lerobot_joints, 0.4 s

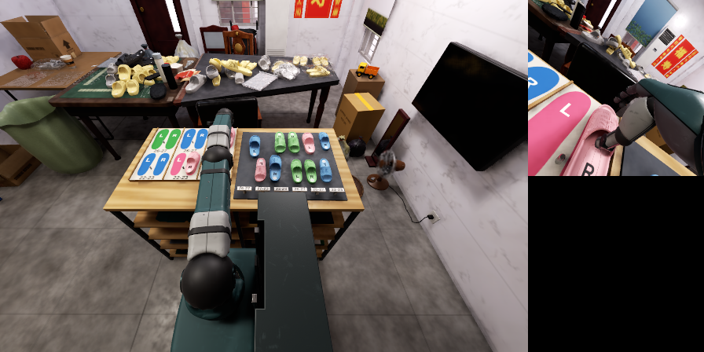R joints 85 80 26 24 7, 156 -846 70, 9 -22 -97, 0 -97 22, 77, tips 15 1 125, 21 93 126, 4 93 125. Torso joints 599. Base. Head -90 50. Camera -60 95 746, 0 -64 -77, -100 0 0
{"j1.pos": 84.8, "j2.pos": 79.9, "j3.pos": 25.6, "j4.pos": 24.3, "j5.pos": 6.7, "grip.pos": 80, "thumb_x.pos": 15.1, "thumb_y.pos": 1.3, "thumb_z.pos": 124.7, "index_x.pos": 21.0, "index_y.pos": 93.2, "index_z.pos": 125.5, "middle_x.pos": 4.3, "middle_y.pos": 92.5, "middle_z.pos": 125.2, "t1.pos": 598.9, "forward.pos": 0.0, "left.pos": 0.0, "turn_left.pos": 0.0, "pan.pos": -90.0, "tilt.pos": 50.0}

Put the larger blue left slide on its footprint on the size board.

{"j1.pos": 86.0, "j2.pos": 68.1, "j3.pos": 41.9, "j4.pos": 22.5, "j5.pos": 4.2, "grip.pos": 79, "thumb_x.pos": 15.3, "thumb_y.pos": 0.9, "thumb_z.pos": 124.9, "index_x.pos": 20.9, "index_y.pos": 93.0, "index_z.pos": 125.7, "middle_x.pos": 4.4, "middle_y.pos": 92.7, "middle_z.pos": 125.3, "t1.pos": 598.9, "forward.pos": 0.0, "left.pos": 0.0, "turn_left.pos": 0.0, "pan.pos": -89.9, "tilt.pos": 50.0}
